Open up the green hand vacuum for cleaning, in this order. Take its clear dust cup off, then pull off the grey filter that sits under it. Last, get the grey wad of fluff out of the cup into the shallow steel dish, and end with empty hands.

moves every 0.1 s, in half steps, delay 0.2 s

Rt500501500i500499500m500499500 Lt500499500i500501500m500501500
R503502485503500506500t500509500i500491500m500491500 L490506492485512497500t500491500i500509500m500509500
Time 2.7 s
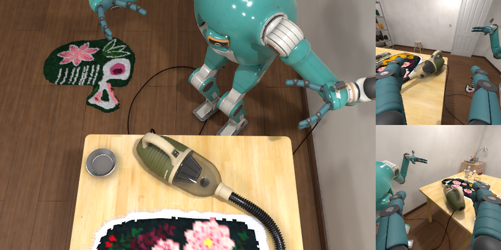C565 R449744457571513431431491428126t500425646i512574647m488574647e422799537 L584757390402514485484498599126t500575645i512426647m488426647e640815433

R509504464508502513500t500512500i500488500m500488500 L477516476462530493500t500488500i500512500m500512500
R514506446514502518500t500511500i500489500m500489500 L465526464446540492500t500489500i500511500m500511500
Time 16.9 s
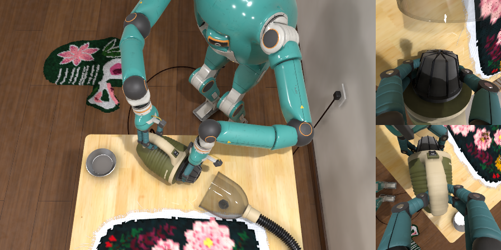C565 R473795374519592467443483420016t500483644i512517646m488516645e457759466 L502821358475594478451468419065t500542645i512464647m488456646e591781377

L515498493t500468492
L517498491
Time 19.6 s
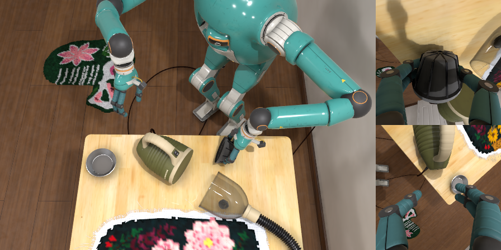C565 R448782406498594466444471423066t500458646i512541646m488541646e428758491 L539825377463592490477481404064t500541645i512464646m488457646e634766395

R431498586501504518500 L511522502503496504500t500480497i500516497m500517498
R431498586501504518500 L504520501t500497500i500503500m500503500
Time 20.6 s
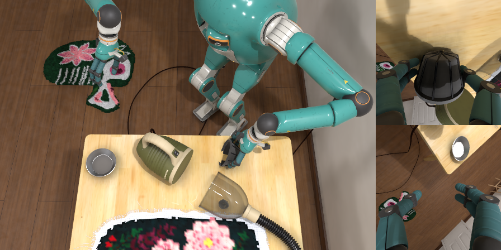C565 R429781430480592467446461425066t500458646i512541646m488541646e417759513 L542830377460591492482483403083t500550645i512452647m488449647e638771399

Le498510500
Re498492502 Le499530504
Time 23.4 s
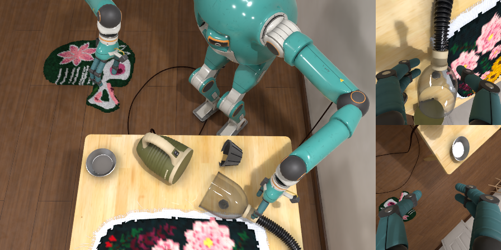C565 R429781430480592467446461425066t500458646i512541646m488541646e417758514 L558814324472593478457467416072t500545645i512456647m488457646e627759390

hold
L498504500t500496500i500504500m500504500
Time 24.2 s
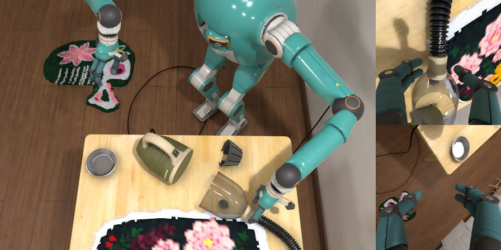C565 R429781430480592467446461425066t500458646i512541646m488541646e417758514 L556822321472593478456467416058t500538645i512463647m488463647e624764388

L495518497t500498500i500503500m500502500
L498506498t500492499i500506499m500506499
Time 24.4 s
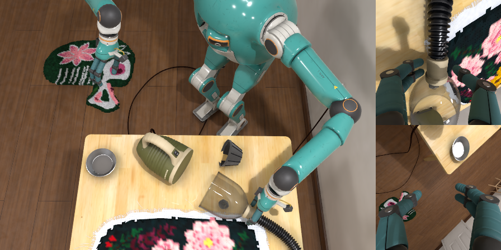C565 R429781430480592467446461425066t500458646i512541646m488541646e417758514 L555825321472593478456467416055t500536645i512464647m488464646e623767387

Lt500502500i500500501m500500501
Lt500497500i500503500m500503500
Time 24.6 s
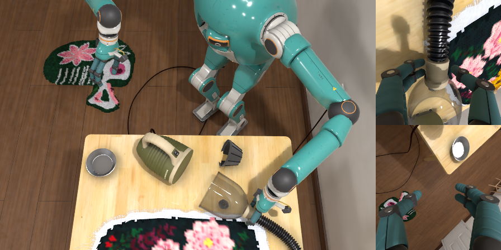C565 R429781430480592467446461425066t500458646i512541646m488541646e417758514 L555826320471593478456467416047t500532645i512468646m488468646e623767387

Lt500496501i500504501m500504501
Lt500496501i500505500m500505500
Lt500496500i500505500m500505500
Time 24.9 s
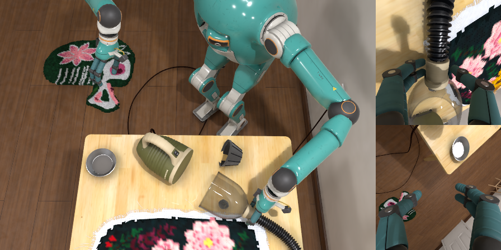C565 R429781430480592467446461425066t500458646i512541646m488541646e417758514 L555826320471593478456467416045t500531645i512469647m488469646e623767387

Lt500495500i500505500m500505500
Lt500499500i500505500m500501500
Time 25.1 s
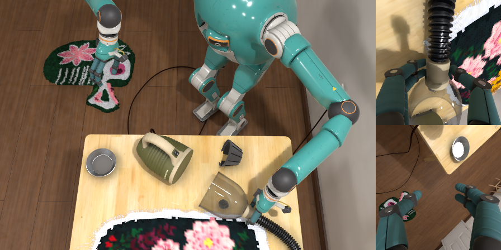C565 R429781430480592467446461425066t500458646i512541646m488541646e417758514 L555826320471593478456467416040t500529646i512472647m488472647e623767387

Lt500495499i500504499m500504499
Lt500483494i500513496m500513496
Lt500472489i500520493m500521493
Lt500470487i500522492m500523492
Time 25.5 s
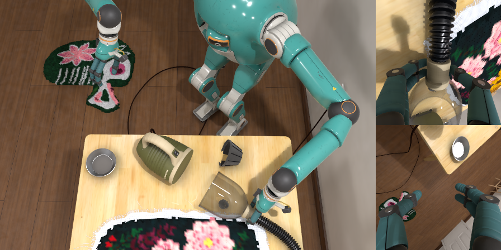C565 R429781430480592467446461425066t500458646i512541646m488541646e417758514 L555826320471593478456467416038t500528646i512473647m488472647e623767387

L500496500i500523492m500524492
L497476496503498506500
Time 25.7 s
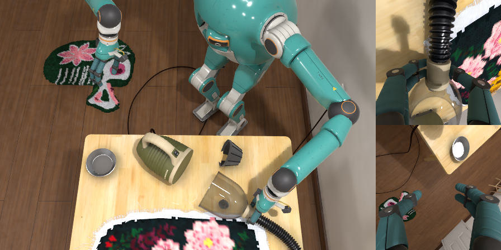C565 R429781430480592467446461425066t500458646i512541646m488541646e417758514 L555826320472593478456467416035t500526645i512474646m488473646e623767387

L489454494504496509500i500524492
L469448486504488509500
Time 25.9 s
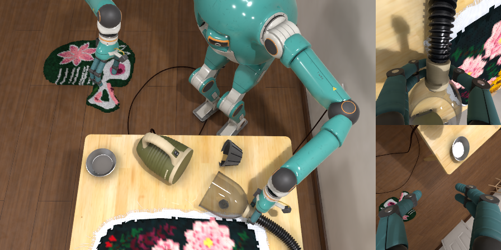C565 R429781430480592467446461425066t500458646i512541646m488541646e417758514 L555826321471593478456467416035t500525645i512474646m488473646e623767387

L447452477503480507500
L429460471501476506500
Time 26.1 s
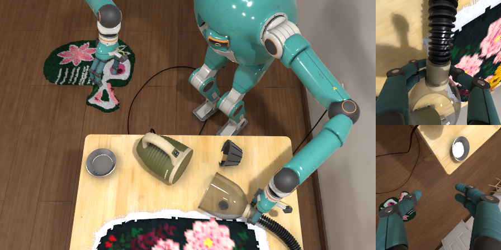C565 R429781430480592467446461425066t500458646i512541646m488541646e417758514 L553820320468592479460467415035t500525645i512474646m488473646e621766386

L419464470501474504500
L412470478500478502500
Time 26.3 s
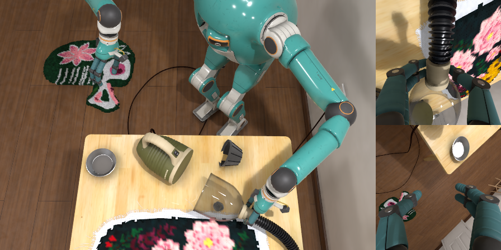C565 R429781430480592467446461425066t500458646i512541646m488541646e417758514 L546816317468592477467467411035t500525645i512474646m488473646e615768382

L408474489498484502500
L405480502
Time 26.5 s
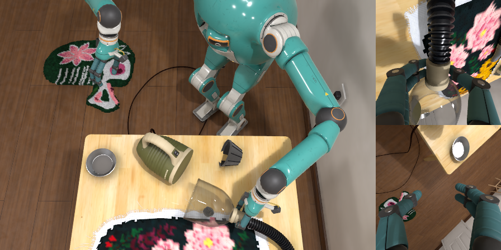C565 R429781430480592467446461425066t500458646i512541646m488541646e417758514 L538812313470592475476467409034t500525645i512474646m488473646e606771379

L405486512498502502500
L404492520496506503500
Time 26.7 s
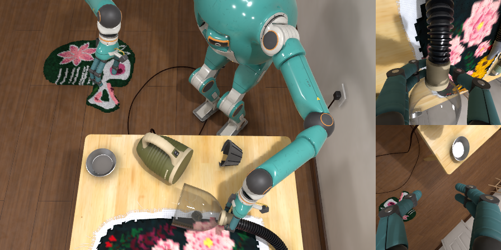C565 R429781430480592467446461425066t500458646i512541646m488541646e417758514 L527810313471592473481467408034t500525645i512474646m488473646e597772376

L403494524496508503500
L403496526496510503500
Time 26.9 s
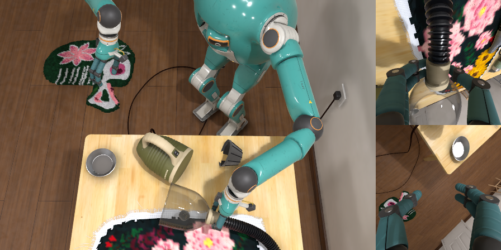C565 R429781430480592467446461425066t500458646i512541646m488541646e417758514 L517809314470592473480466408034t500525645i512474646m488473646e590774375

L403496526496512501500
L406498530496516501500
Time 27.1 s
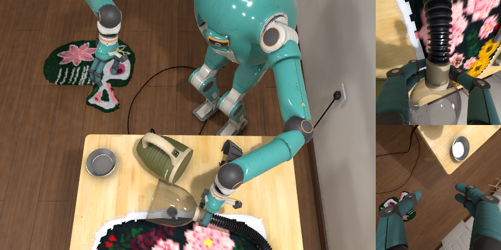C565 R429781430480592467446461425066t500458646i512541646m488541646e417758514 L507808317469591473477465409034t500525645i512474646m488473646e582775374

L407498534496520501500
L411500537496524501500
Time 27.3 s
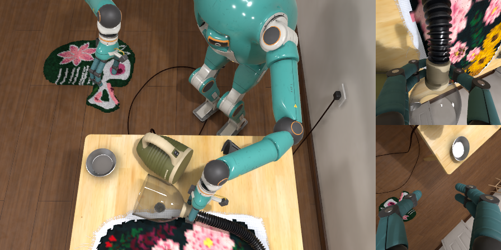C565 R429781430480592467446461425066t500458646i512541646m488541646e417758514 L496808320468591473472464411034t500525645i512474646m488473646e574775374

L412502541496528501500
L418504542496526499500
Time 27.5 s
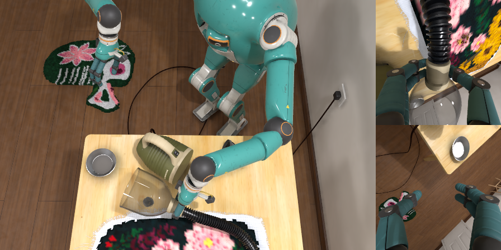C565 R429781430480592467446461425066t500458646i512541646m488541646e417758514 L486808324466590475466463414034t500525645i512474646m488473646e567776375

L426504540493522497500
L438504536493516497500
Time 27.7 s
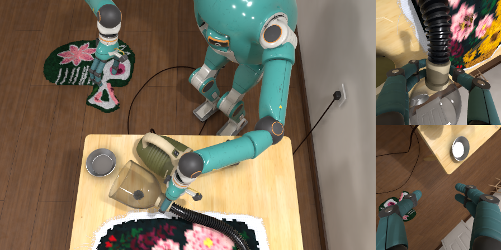C565 R429781430480592467446461425066t500458646i512541646m488541646e417758514 L477809328464590477457462418034t500525645i512474646m488473646e560776376

L447504534495510495500
L455506533495504493500
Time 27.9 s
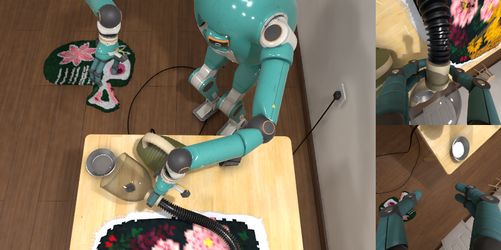C565 R429781430480592467446461425066t500458646i512541646m488541646e417758514 L469809332463590477450460423034t500525645i512474646m488473646e555776378

L463506529495500495500
L479504518497500496500
